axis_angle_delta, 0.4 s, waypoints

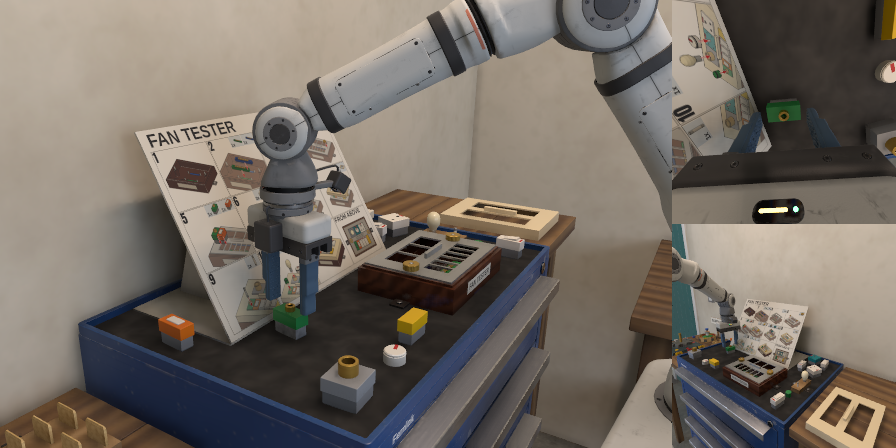R 546 293 54, 0 0 -100, -100 8 0, 57. Camera 48 828 389, 59 -75 -30, -78 -62 1

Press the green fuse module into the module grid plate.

position: 0.1 0.0 -2.1; rotation: 0.55 -0.82 -0.16 0.1
